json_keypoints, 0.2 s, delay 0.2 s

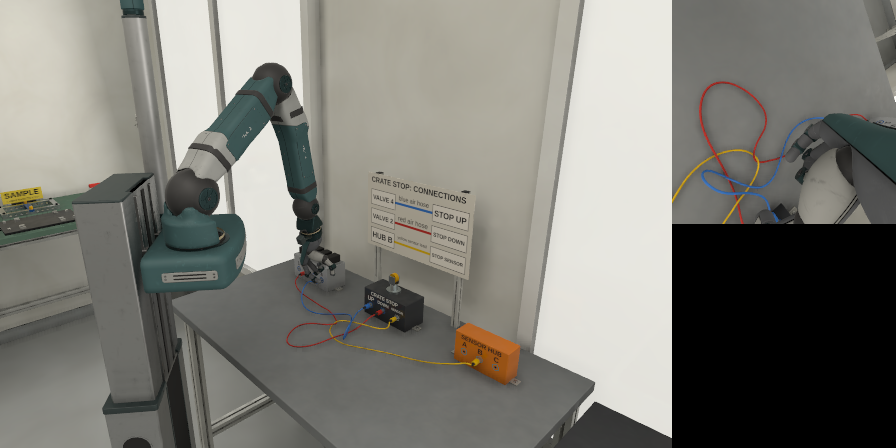R 366 274 1002, 59 -25 -77, -52 61 -60, 39, tips 16 9 115, 16 84 116, 6 44 74. Base. Camera 276 -1020 1625, 9 94 -33, 100 -10 -1
{"arm": {"points": [295.1, 304.4, 1093.8, 381.2, 256.2, 1019.4, 350.4, 292.5, 983.9], "thumb": [15.6, 9.3, 115.5], "index": [15.5, 83.8, 116.2], "middle": [6.4, 43.6, 74.1]}, "base": [0.0, 0.0, 0.000]}

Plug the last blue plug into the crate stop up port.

{"done": true}
